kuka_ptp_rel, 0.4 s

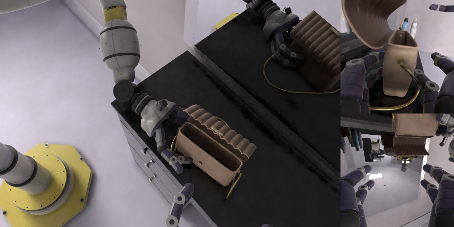R joints 73 38 -60 67 -35 49 17, 976 -165 316, 32 94 -6, -95 32 -2, 169, tips 29 -98 235, 29 97 235, -29 98 235, -29 -97 235. L joints 85 38 -113 106 -26 -44 -147, 905 94 63, 87 -47 -14, -46 -88 12, 133, tips 29 121 227, 29 -37 232, -29 -47 232, -29 46 235. Torso joints 592. Camera 863 -272 1018, -7 45 -89, 99 16 0

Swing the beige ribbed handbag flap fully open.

R: PTP_REL {A1 0.01, A2 -0.04, A3 -0.01, A4 -0.08, A5 0.00, A6 0.03, A7 -0.01}
R: GRIP(170.0)
L: PTP_REL {A1 0.06, A2 -0.04, A3 -0.07, A4 -0.08, A5 0.22, A6 0.14, A7 -0.07}
L: GRIP(168.8)
L: SET_thumb({thumb_x 0.0, thumb_y -28.3, thumb_z 7.8})
L: SET_index({index_x 1.0, index_y -95.6, index_z 4.9})
L: SET_middle({middle_x 0.0, middle_y -88.0, middle_z 7.0})
L: SET_ring({ring_x 0.0, ring_y 108.8, ring_z 11.4})
